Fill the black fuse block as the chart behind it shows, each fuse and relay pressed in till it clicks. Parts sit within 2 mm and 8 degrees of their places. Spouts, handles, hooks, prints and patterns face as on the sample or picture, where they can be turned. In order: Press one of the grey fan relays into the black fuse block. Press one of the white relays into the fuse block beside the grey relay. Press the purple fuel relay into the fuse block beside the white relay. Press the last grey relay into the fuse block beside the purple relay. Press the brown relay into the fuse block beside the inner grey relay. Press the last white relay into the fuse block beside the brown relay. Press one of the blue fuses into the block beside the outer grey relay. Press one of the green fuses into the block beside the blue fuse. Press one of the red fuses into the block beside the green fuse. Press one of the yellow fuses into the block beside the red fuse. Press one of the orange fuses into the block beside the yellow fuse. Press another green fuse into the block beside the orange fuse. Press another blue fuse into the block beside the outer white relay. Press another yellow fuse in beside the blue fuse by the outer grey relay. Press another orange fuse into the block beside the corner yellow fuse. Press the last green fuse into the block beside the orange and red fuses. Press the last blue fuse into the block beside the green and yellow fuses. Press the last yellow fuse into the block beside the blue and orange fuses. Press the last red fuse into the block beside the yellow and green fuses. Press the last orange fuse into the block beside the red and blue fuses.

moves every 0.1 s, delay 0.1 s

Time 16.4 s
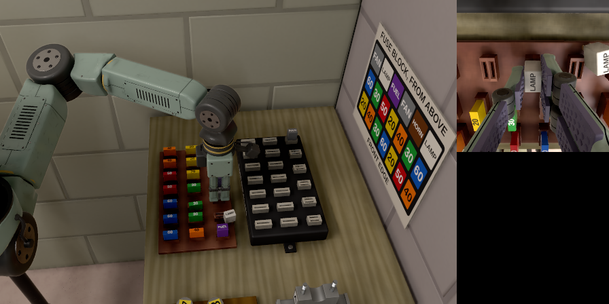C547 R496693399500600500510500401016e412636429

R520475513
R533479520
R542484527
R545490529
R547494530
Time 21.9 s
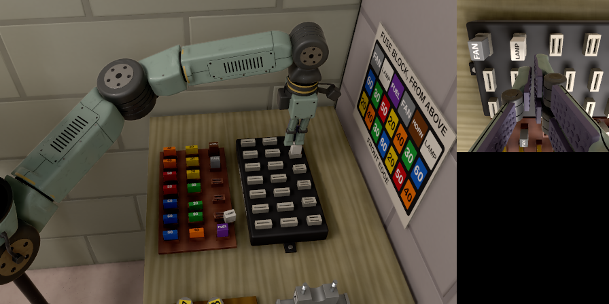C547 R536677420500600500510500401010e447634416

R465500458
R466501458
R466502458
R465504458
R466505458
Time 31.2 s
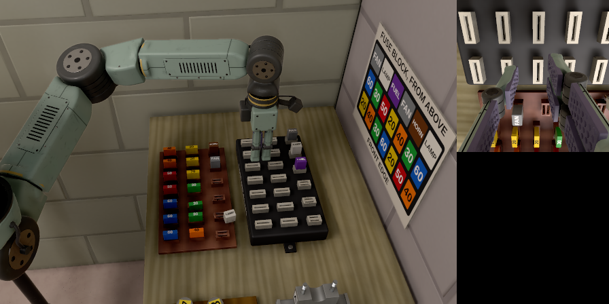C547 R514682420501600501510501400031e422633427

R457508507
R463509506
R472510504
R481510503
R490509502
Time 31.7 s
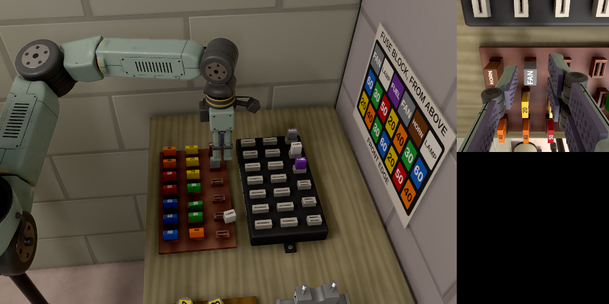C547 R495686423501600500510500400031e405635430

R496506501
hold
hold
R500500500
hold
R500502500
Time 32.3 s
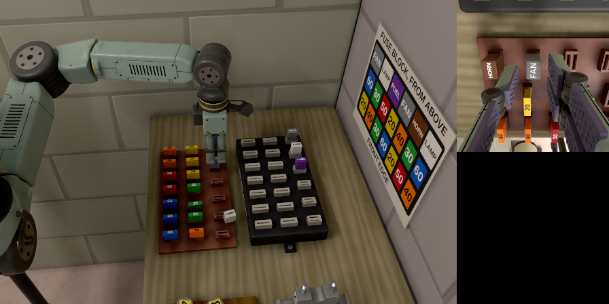C547 R494688424501600500510500400031e404636430

R500513500
R500523499500499501477
R499519499
R500509500500500500500
hold
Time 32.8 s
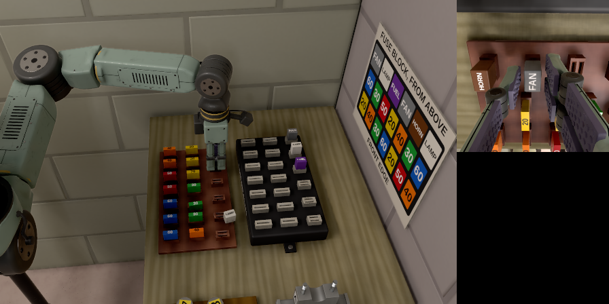C547 R494696424500600500511500401018e404639431

R500501500
hold
hold
hold
R500499500
R500491500
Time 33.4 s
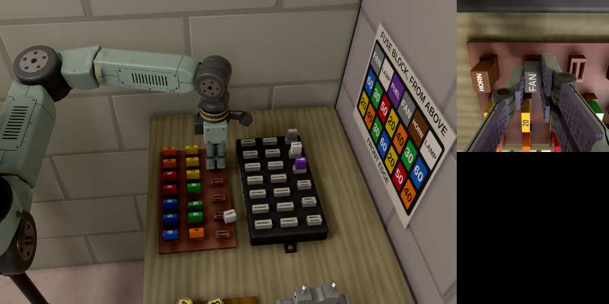C547 R494696424500600500510500401016e404639431

R502482499
R511476496
R523474492
R536478487
R546483483
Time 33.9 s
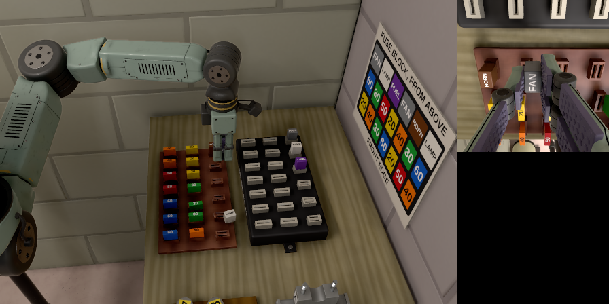C547 R502684420500600500511500401016e413634429

R551490481
R552494481
R552496481
R552498481
R547500483
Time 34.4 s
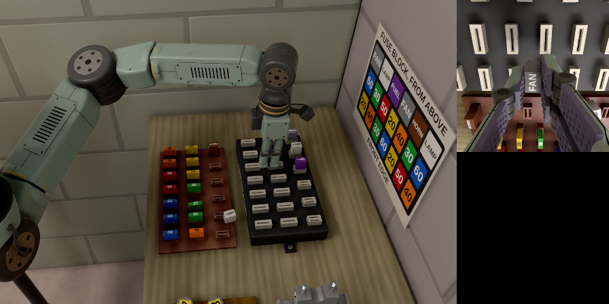C547 R529681410499600500510500401016e441633419

R542502485
R533503489
R524503492
R514503496
R508502498
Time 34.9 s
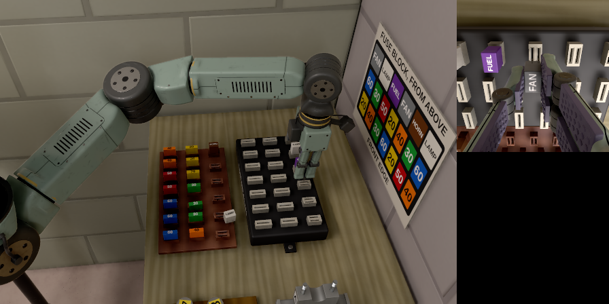C547 R545682404499600500510500401016e456635410

hold
R501501500
hold
hold
R500506500
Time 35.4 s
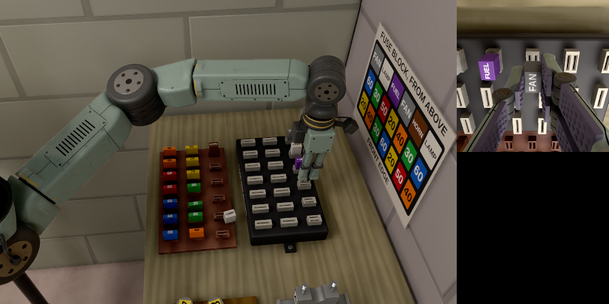C547 R546682404500600500510500401016e457635410

R500513500
R500514500
R500510500500500500510
R500507500500500500506
hold
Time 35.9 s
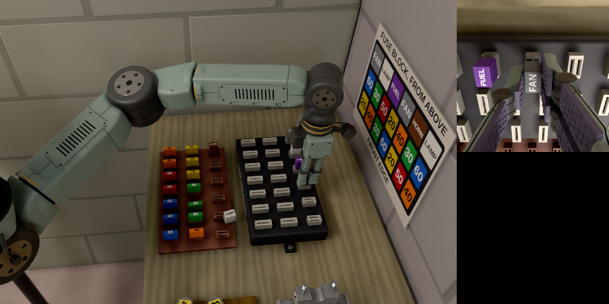C547 R546687404500600500510500401021e456637411

hold
R499497500
R500487500
R500478499500500500485
R500481497
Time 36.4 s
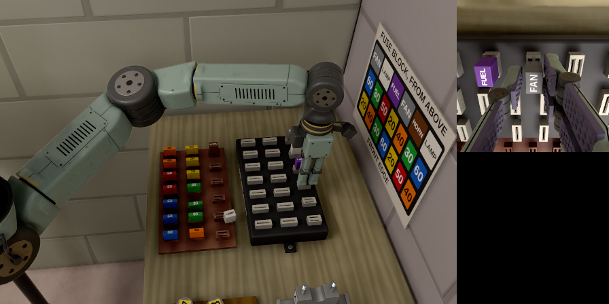C547 R546682404500600500510500401016e457635410

R500493496
R501501497
R501503498
R500504500
R500506500
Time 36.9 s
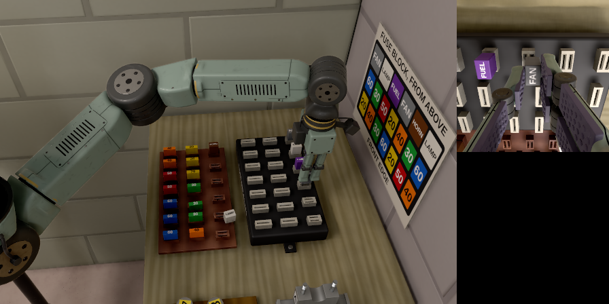C547 R546682403500600500510500401016e457635409

R500510501
R500515501
R501519501
R501522502
R501519501
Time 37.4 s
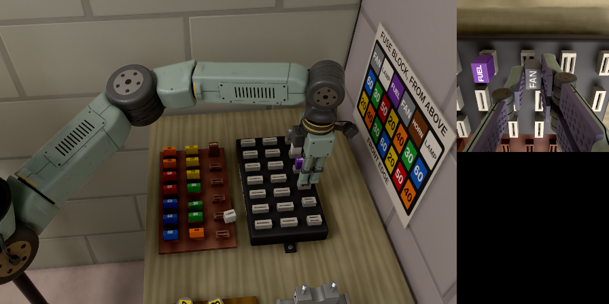C547 R546684402501600500510500401016e457636410

R500517501
hold
hold
hold
hold
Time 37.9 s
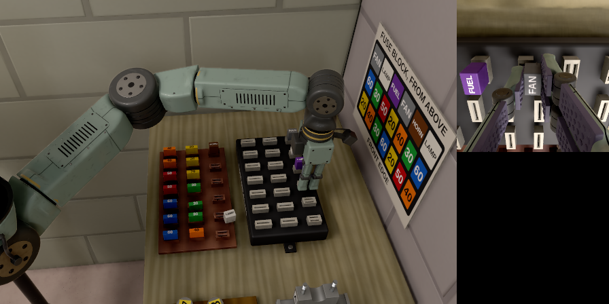C547 R546689402500600500510500401016e457638411

R500496502
R500491501
R500487501
R499487501
R499491503
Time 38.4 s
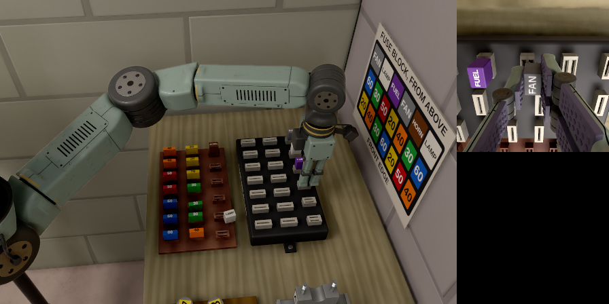C547 R546684403500600500511500401016e457636410

R498495505
R498498505
hold
hold
hold
hold
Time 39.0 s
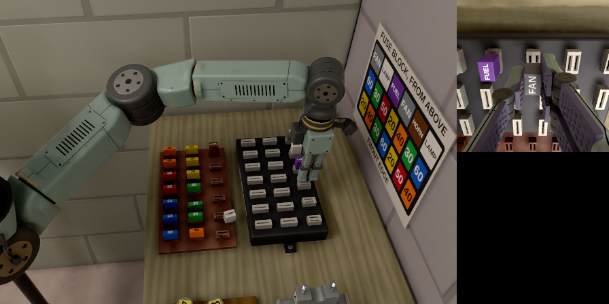C547 R546683404500600500510500401016e457635410

R501506500
R502512500
R502514500
R501510499500500500510
R500506499500500500508
hold
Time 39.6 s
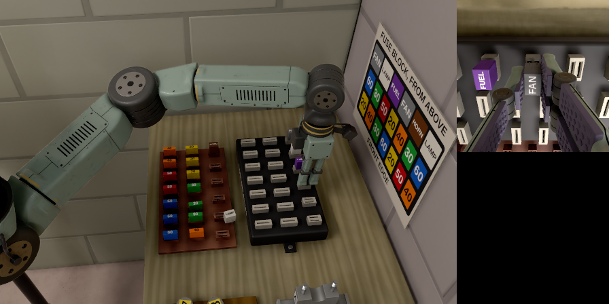C547 R546687404500600500510500401018e457638410

hold
hold
hold
hold
R500486500
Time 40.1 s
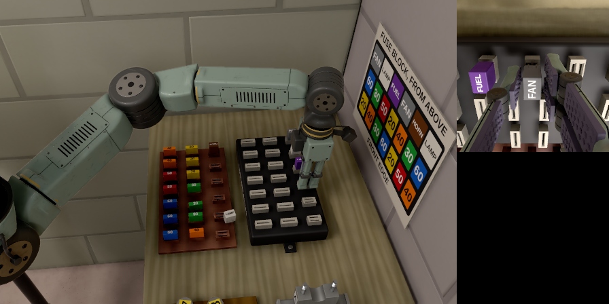C547 R546688404500600500510500401024e457638411

R500475500500500500476
R500479497
R499493496
R500502497
R500504499
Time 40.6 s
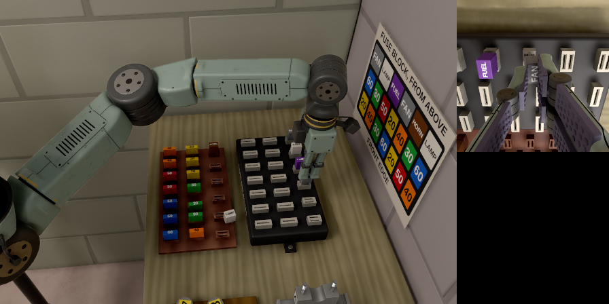C547 R546681403500600500510500401001e457635409

R500506500
R500507500
R500511501
R501516501
R501520501
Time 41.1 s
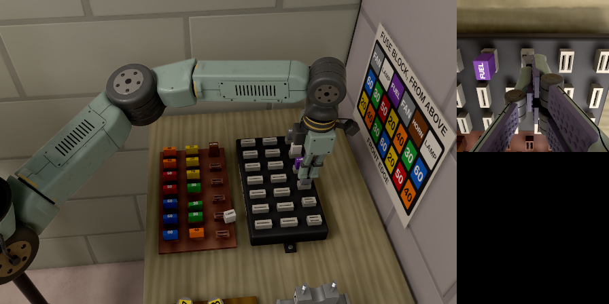C547 R546683403500600500510500401000e457635410

R501520500
R501522500
R501523500
hold
hold
R501510499
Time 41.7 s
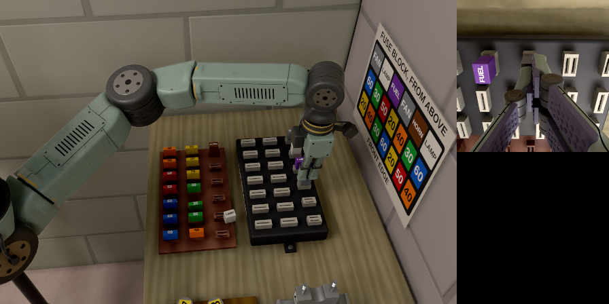C547 R546684403501600501511501401000e457636410

R500500500
R495486503
R486475508499500500532
R471478517
R458491525
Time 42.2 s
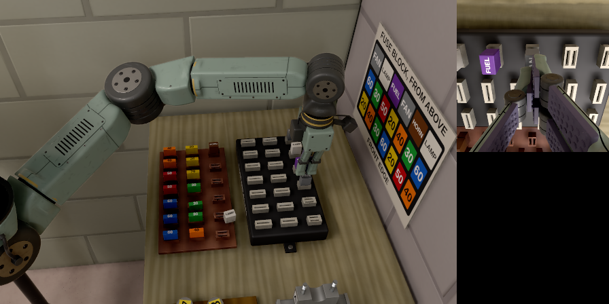C547 R542678405500600500510500401001e451632412

R452500530
R450502530
R452503529
R451505530
R451508529
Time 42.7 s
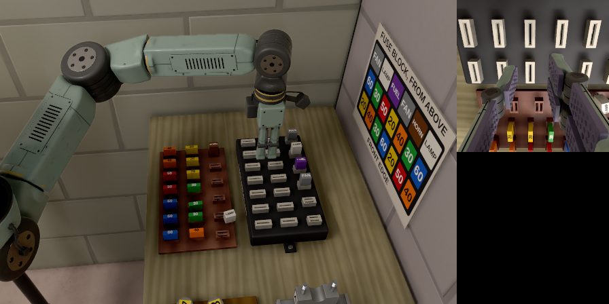C547 R517677420500600500510500401032e425631425

R453510528
R457513526
R464514522
R474515515
R483514510
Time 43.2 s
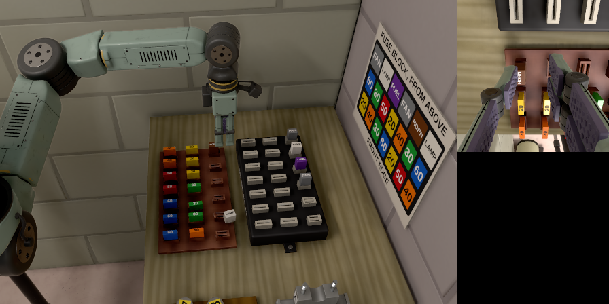C547 R495683434500600500510500401032e405635430

R492511505
R497507502
R499504501
hold
hold
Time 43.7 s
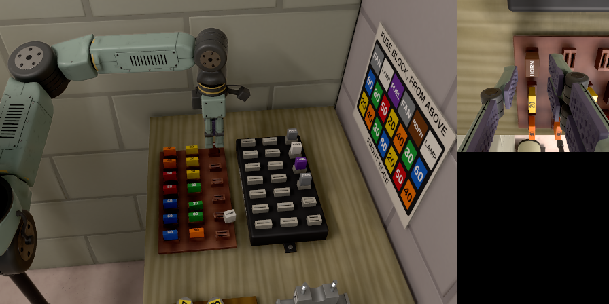C547 R492688436500600500510500401032e403636430

hold
R501507500
R501514500
R500518500
R500517500500500500476
R500512500
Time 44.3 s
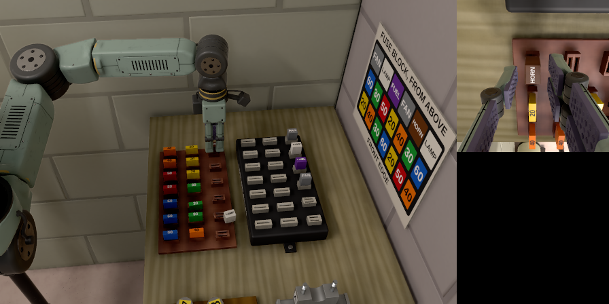C547 R492693436500600500510500401032e403639431

R500507500
hold
hold
hold
hold
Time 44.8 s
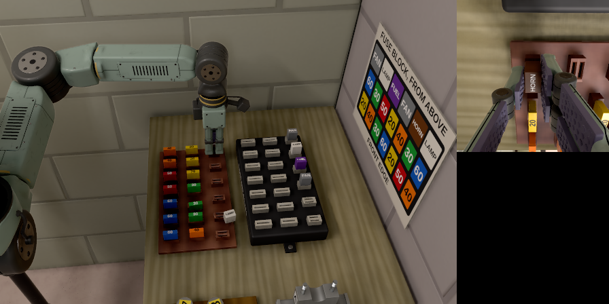C547 R492696436500600500510500401016e402640431

hold
R500499500
R500491500
R502481498
R510475492
R520474484
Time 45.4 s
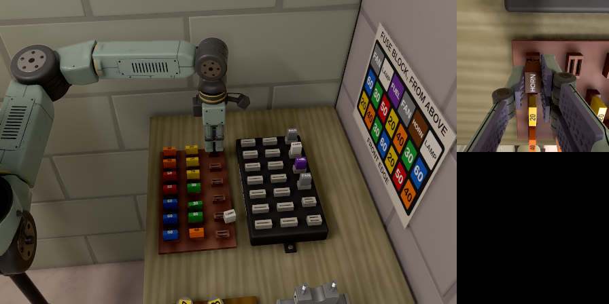C547 R493691435500600499511499401016e404637430

R533478474
R541483467
R544489465
R545492464
R546494463
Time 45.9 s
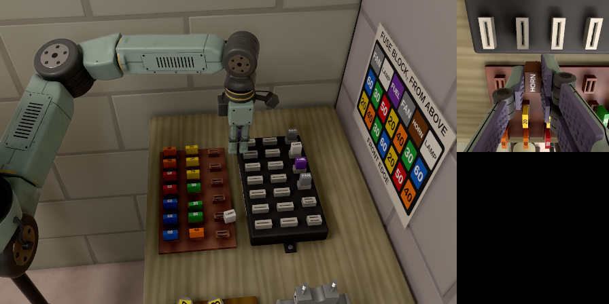C547 R514681418499600499511500401016e426632425

R545496464
R545498464
R545500465
R541502468
R536503471
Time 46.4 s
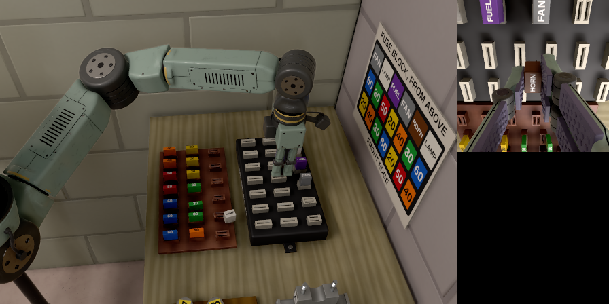C547 R536680401499600499511500401016e450632413

R527504478
R520504484
R511504492
R506503496
hold
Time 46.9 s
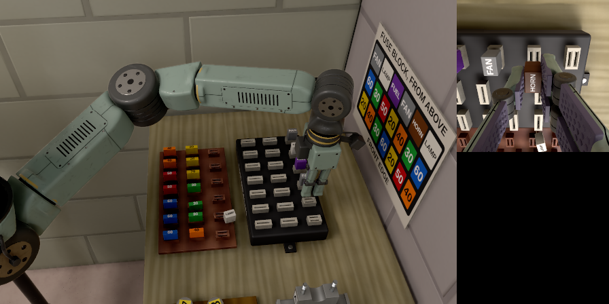C547 R547682392499600500510500401016e459634407

hold
hold
R500507500
R500514500
R500515501
R500510500500500500510
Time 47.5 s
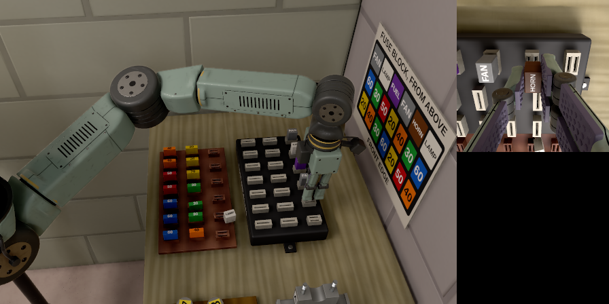C547 R547686392500600500511500401016e459635408

R500507500500500500508
hold
hold
hold
hold
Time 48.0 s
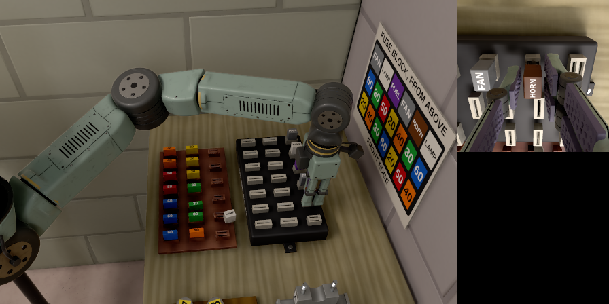C547 R547688392500600500511500401024e459636408

hold
R500487500
R500476499500500500476
R500480497
R500494496
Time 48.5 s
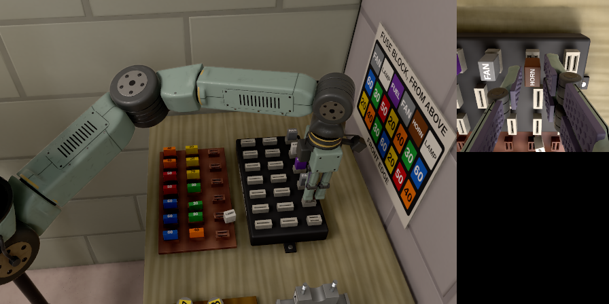C547 R547681391500600500511500401017e459633407

R501503498
R500504499
R500505500
R500507500
R500511500
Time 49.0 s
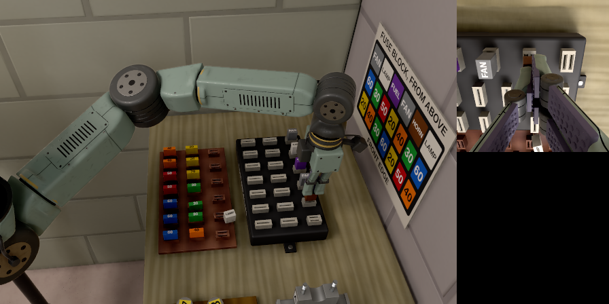C547 R547682391500600500511500401000e459634407

R500515500
R501518500
R501520500
R502521499
R502522499
